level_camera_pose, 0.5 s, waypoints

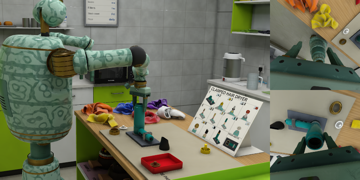R 37 478 1792, 1 100 0, -75 1 66, 59. L -282 361 2024, 0 100 0, 75 0 -67, 86. Base. Camera 647, 1 21 98, 100 -3 0
R509620698501600500425501566059 L430590756500600500575500433086 B500500500

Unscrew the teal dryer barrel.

R509619698501600499450501587072
